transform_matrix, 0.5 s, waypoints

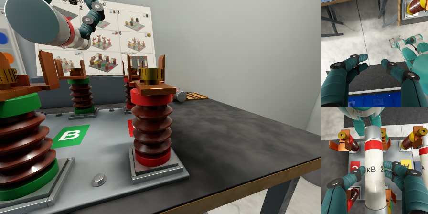R 470 -12 205, -46 7 -88, 16 99 -1, 36, tips 0 -27 145, 12 26 146, -12 27 146. L 272 405 241, -1 0 -100, -36 -93 0, 29, tips 0 24 146, 12 -22 146, -12 -23 147. Base. Camera 180 -43 141, 85 -44 -30, -46 -89 0
right matrix: -0.872 0.158 -0.463 0.470 0.142 0.987 0.069 -0.012 0.468 -0.006 -0.884 0.205; gripper: 0.036; thumb: 0.000 -0.027 0.145; index: 0.012 0.026 0.146; middle: -0.012 0.027 0.146
left matrix: 0.932 -0.362 -0.010 0.272 -0.362 -0.932 0.004 0.405 -0.010 0.000 -1.000 0.241; gripper: 0.029; thumb: 0.000 0.024 0.146; index: 0.012 -0.022 0.146; middle: -0.012 -0.023 0.147
base: 0.000 0.000 0.000

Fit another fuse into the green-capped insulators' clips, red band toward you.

right matrix: -0.862 0.150 -0.485 0.477 0.134 0.989 0.068 0.014 0.489 -0.006 -0.872 0.182; gripper: 0.021; thumb: 0.000 0.004 0.132; index: 0.012 0.002 0.137; middle: -0.012 0.001 0.137
left index: 0.012 -0.022 0.147
